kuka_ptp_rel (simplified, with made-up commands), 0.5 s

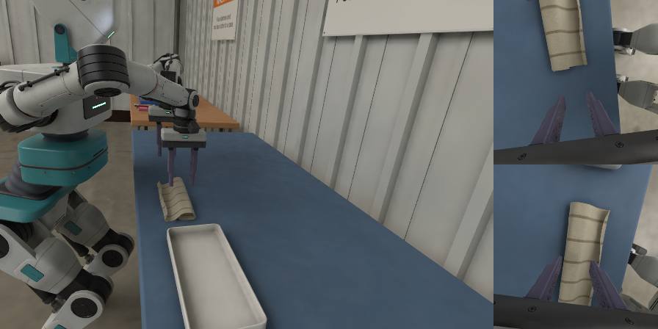R joints 117 27 -115 103 -68 74 -39, 430 -102 74, -1 -1 -100, -96 -29 1, 53. L joints 114 30 -100 119 109 -82 12, 349 83 104, 0 -1 -100, -96 -29 0, 40. Torso joints 207. Base. Camera 547 -992 465, 9 94 -33, 99 -5 11

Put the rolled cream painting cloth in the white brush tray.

R: PTP_REL {A1 -0.93, A2 -3.47, A3 0.68, A4 -3.15, A5 0.65, A6 -0.01, A7 0.40}
R: GRIP(58.0)
L: PTP_REL {A1 2.35, A2 12.01, A3 0.29, A4 4.08, A5 1.31, A6 -4.26, A7 -7.06}
